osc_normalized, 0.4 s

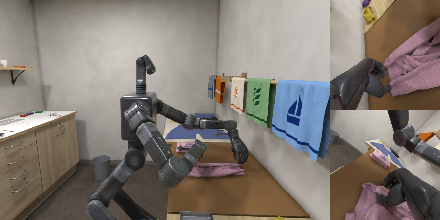R 322 18 860, 2 34 -94, 5 94 34, 29, tips 15 25 124, 21 69 125, 4 69 125, -13 69 121, -28 71 110. L 588 36 858, 12 23 -96, -27 94 19, 30, tips 15 -25 124, 21 -69 125, 4 -70 125, -13 -70 122, -27 -72 109. Base. Camera 209 -1154 1390, -6 98 -18, 100 6 -1

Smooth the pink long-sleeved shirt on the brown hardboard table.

[0.000, -0.012, 0.022, -0.027, 0.001, -0.007, 0.32, -0.001, -0.009, 0.000, 0.000, 0.013, 0.000, 0.000, 0.006, 0.000, 0.000, 0.017, 0.000, 0.000, 0.011, 0.000, -0.006, -0.004, 0.026, -0.012, 0.004, 0.000, 0.32, -0.001, 0.007, 0.000, 0.000, -0.006, 0.000, 0.000, -0.006, 0.000, 0.000, -0.006, 0.000, 0.000, -0.014, 0.000, 0.000, 0.000, 0.000]
